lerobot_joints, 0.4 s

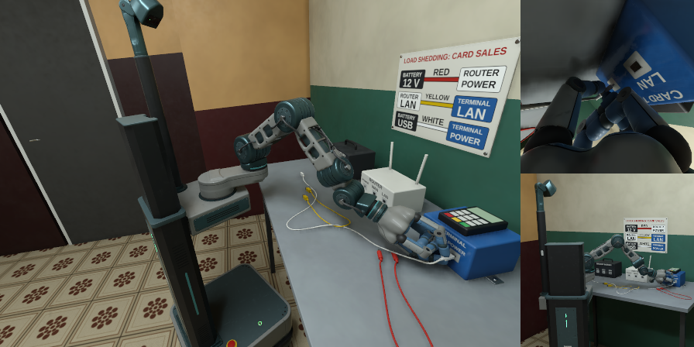R joints 21 63 51 96 -9 -34 -9, 330 -699 53, 23 -89 -39, 11 -37 92, 0, tips 0 -18 158, -23 0 97, 0 1 149, 15 0 128. Torso joints 547. Base. Camera -263 -824 497, 51 77 -39, 81 -58 -10
{"j1.pos": 20.7, "j2.pos": 63.1, "j3.pos": 51.1, "j4.pos": 96.3, "j5.pos": -9.0, "j6.pos": -34.1, "j7.pos": -9.2, "grip.pos": 0, "thumb_x.pos": 0.0, "thumb_y.pos": -18.0, "thumb_z.pos": 158.2, "index_x.pos": -22.7, "index_y.pos": 0.0, "index_z.pos": 96.9, "middle_x.pos": 0.0, "middle_y.pos": 0.6, "middle_z.pos": 149.1, "ring_x.pos": 15.0, "ring_y.pos": 0.0, "ring_z.pos": 128.4, "t1.pos": 547.1, "forward.pos": 0.0, "left.pos": 0.0, "turn_left.pos": 0.0}

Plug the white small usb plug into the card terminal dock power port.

{"j1.pos": 20.7, "j2.pos": 63.2, "j3.pos": 51.1, "j4.pos": 96.4, "j5.pos": -9.3, "j6.pos": -34.3, "j7.pos": -9.4, "grip.pos": 0, "thumb_x.pos": 0.0, "thumb_y.pos": 0.1, "thumb_z.pos": 148.2, "index_x.pos": -23.4, "index_y.pos": 0.0, "index_z.pos": 98.7, "middle_x.pos": 0.0, "middle_y.pos": -11.4, "middle_z.pos": 141.5, "ring_x.pos": 18.4, "ring_y.pos": 0.0, "ring_z.pos": 125.1, "t1.pos": 547.1, "forward.pos": 0.1, "left.pos": 0.0, "turn_left.pos": 0.0}
